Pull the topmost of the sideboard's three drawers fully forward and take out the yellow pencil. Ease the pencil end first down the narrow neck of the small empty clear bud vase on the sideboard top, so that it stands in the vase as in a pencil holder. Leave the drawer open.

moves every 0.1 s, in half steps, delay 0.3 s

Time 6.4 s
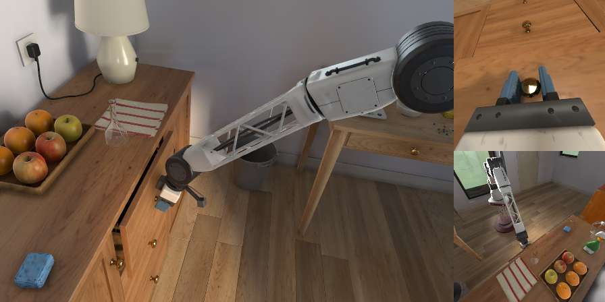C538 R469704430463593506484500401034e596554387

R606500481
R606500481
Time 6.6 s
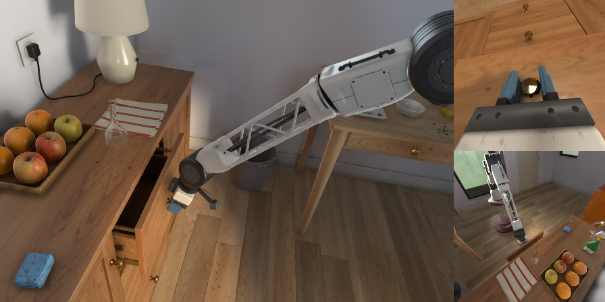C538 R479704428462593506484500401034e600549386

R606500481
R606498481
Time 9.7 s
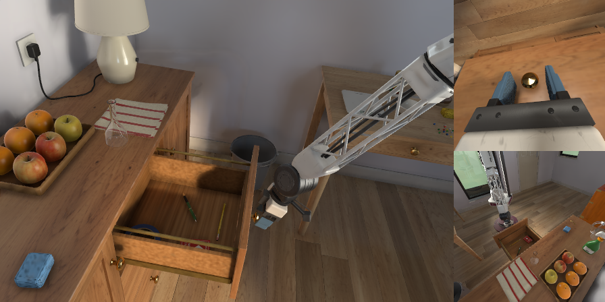C538 R546697418467594505484500401054e637520380

R509422500499538492500
R505422502497540493500
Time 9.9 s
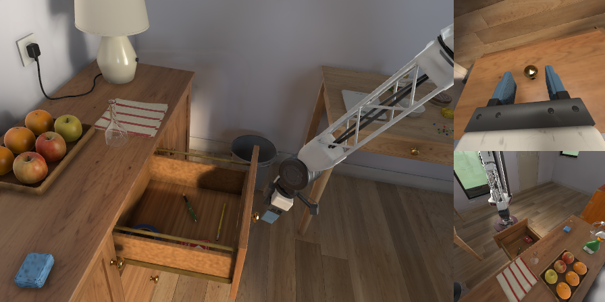C538 R549689417472596506478499403054e639512379

R504426500497540493478
R496432500497538493500
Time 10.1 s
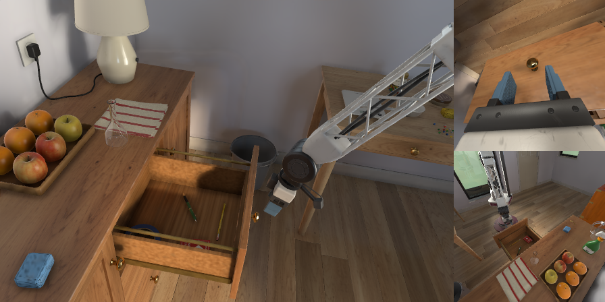C538 R551681417476597508466499406054e643505377

R484442498495538494500
R470456496495538494500
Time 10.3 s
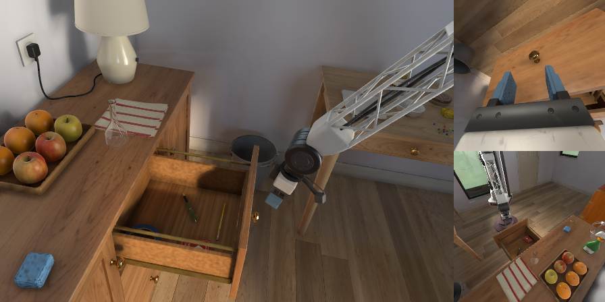C538 R551672417480597510452499412054e647501374

R456470494494538496500
R442484493494538496500
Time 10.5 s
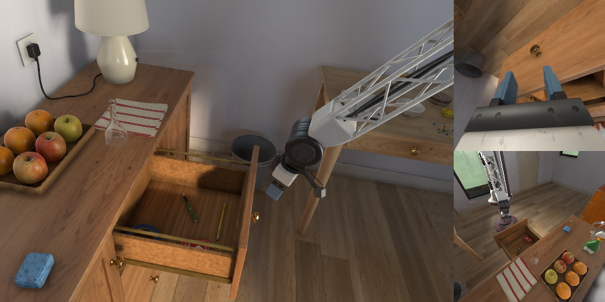C538 R551666417484598511440499420042e651497371

R435492492493538494500
R431492492491538495500
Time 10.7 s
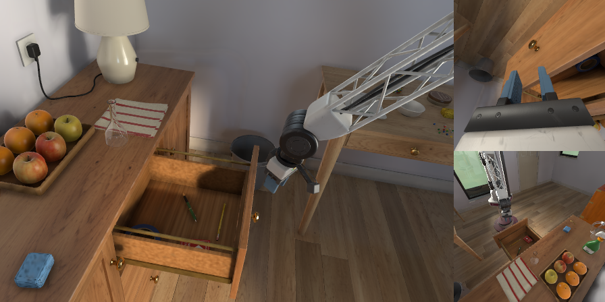C538 R547661416487599511429499429032e651496370

R431494492491538495500
R431494492491538495500
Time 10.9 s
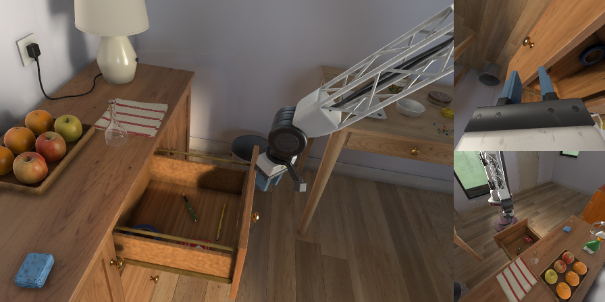C538 R540660416490599511420499440032e648498370

R431496492492538497500
R433506493492538497500
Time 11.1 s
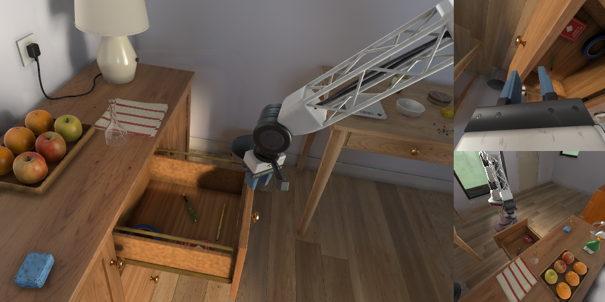C538 R533659415494599508412498452032e643500370

R441522491492538497500
R457550493495538498500
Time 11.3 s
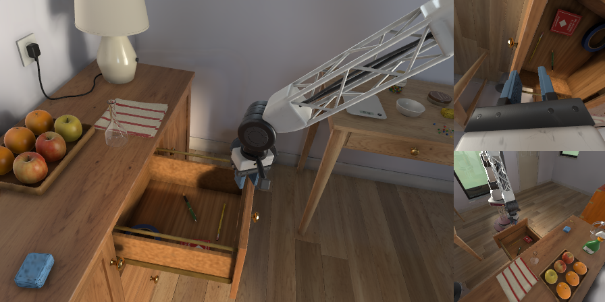C538 R526658414497600506406499465032e638503371

R472576495496538500500
R486598498496534500500
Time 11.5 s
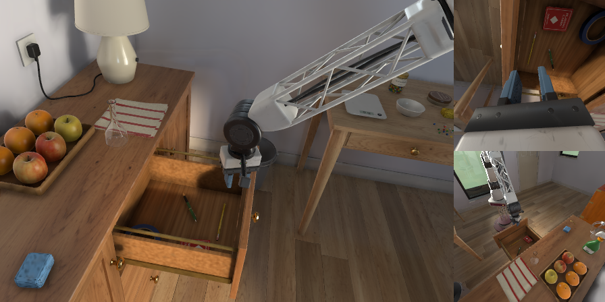C538 R519659413499600503402499479032e633507372

R496608500497530499500
R498614501500522500500
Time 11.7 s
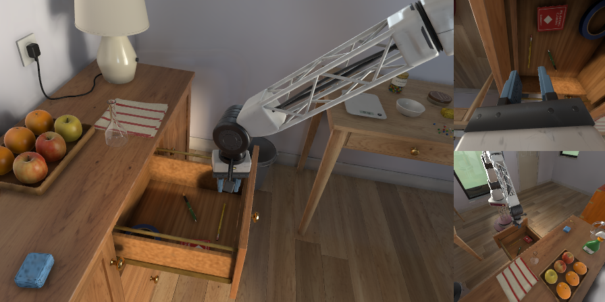C538 R514665413500600502400500493032e627511373

R500614500501516502500
R502604499
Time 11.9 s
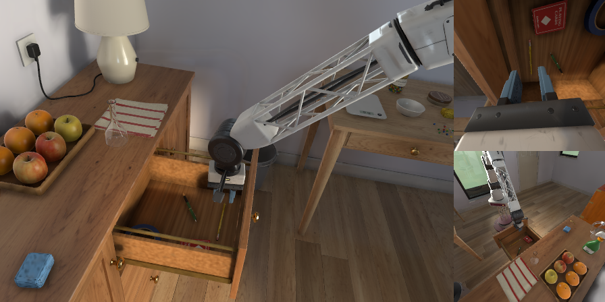C538 R513676412500600500400500505032e621517375

R500588500498504501500
R500564500
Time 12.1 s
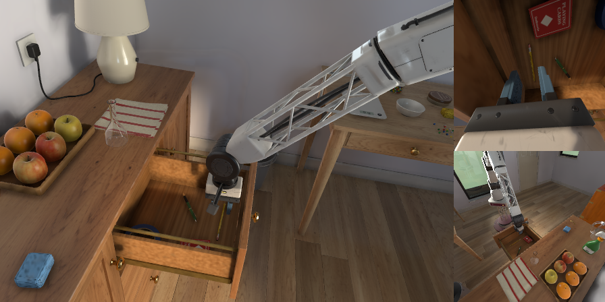C538 R513689412500600500401500513032e616523377

R500540500
R500518500
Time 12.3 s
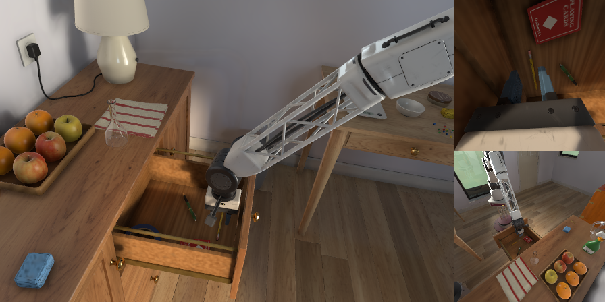C538 R513699412500600500401500515032e611530378

R500508500
R500502500
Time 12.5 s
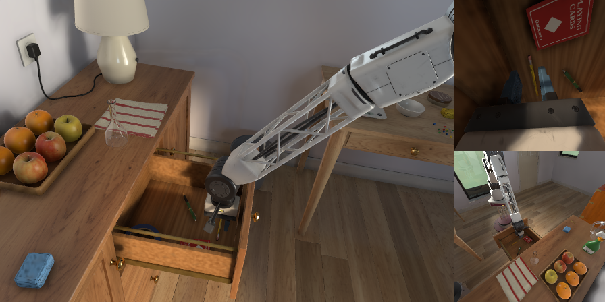C538 R513705412500600499401500516032e608534380

hold
hold
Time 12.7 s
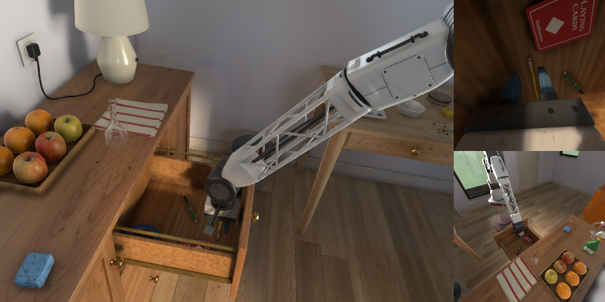C538 R513707412500600499401500516032e607536380

R500510500
R500524500
R500538500
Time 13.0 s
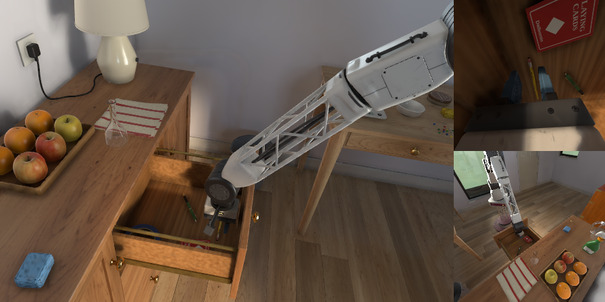C538 R513707412500600499401500516032e607536380

R500544500
R500542500
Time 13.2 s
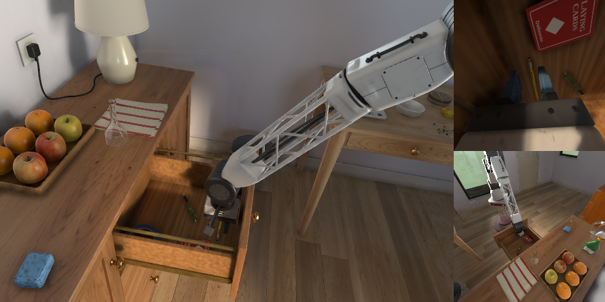C538 R513708412500600500401500516032e606536380

R499534498
R497524499
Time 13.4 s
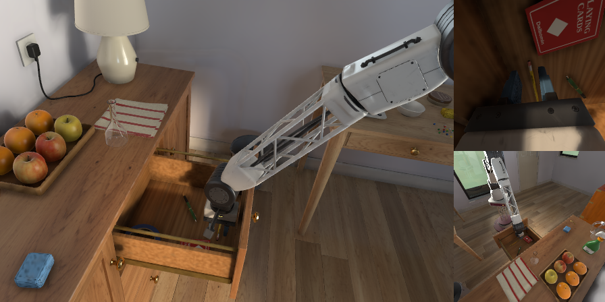C538 R513712412500600499401500516032e605539381

R500518500
R503512501
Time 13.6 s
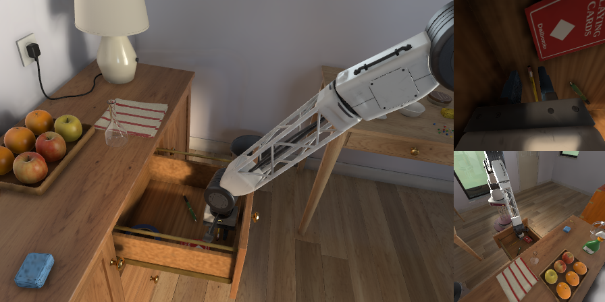C538 R513716412500600499401500516032e603542381

R502506499
hold
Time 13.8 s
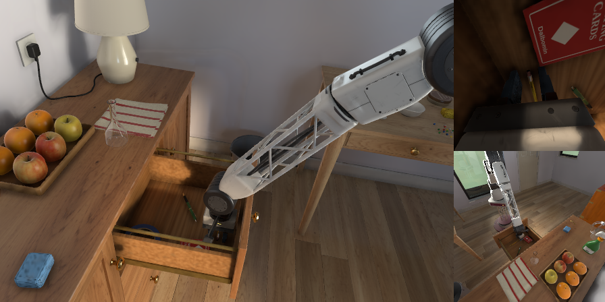C538 R513719412500600499401500516032e601544382

R500500500500500500468
hold
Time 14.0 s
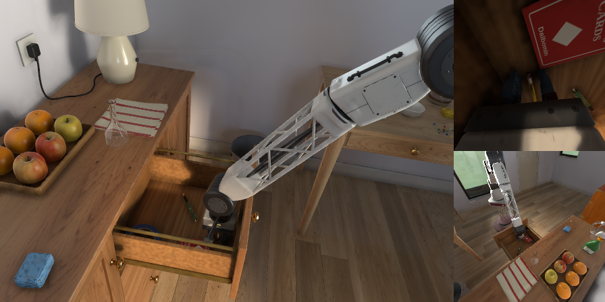C538 R513720412500600500401500516032e601545382

hold
hold
